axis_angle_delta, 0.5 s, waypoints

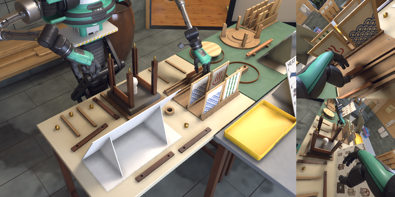R 433 -278 323, -1 0 -100, 41 91 -1, 38, tips 15 21 124, 24 73 125, 6 73 125, -10 40 66, -21 39 59. L 526 347 74, 0 0 -100, -100 -1 0, 24, tips 15 -28 124, 23 -67 125, 6 -67 125, -10 -40 66, -22 -39 60. Base. Camera 1241 -667 980, -55 49 -67, 66 75 1

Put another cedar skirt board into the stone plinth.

right position: 0.0 0.0 0.0; gripper: 3.8; thumb: 0.0 0.0 0.0; index: 0.0 0.0 -0.1; middle: -0.1 0.0 -0.1; ring: 0.0 0.0 0.0; little: 0.0 0.0 0.0
left position: 0.0 0.0 -3.0; gripper: 2.4; thumb: 0.0 0.0 0.0; index: 0.0 0.0 0.0; middle: -0.1 0.0 0.0; ring: 0.0 0.0 -0.1; little: 0.0 0.0 0.0
